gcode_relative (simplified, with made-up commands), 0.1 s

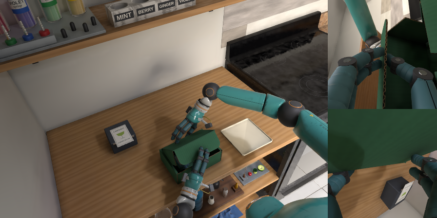R 601 -1 977, -2 63 -77, -31 73 61, 90, tips 0 -54 145, 12 53 146, -12 53 147. L 465 -11 1019, 55 -75 37, 54 -2 -84, 0, tips 0 10 144, 12 -4 146, -12 -6 145. Base. Camera -3 349 1799, 66 -31 -68, -49 -87 -8

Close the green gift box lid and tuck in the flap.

T1 G91 G1 X0.0 Y0.0 Z0.0 A0.0 B0.0 C0.0 S88.5
T2 G91 G1 X0.4 Y1.0 Z-2.7 A0.1 B6.2 C-0.3 S0.0
T2 M100 (thumb) 0.0 5.1 2.1
T2 M100 (index) 0.0 -6.0 2.0
T2 M100 (middle) 0.0 -5.2 1.1
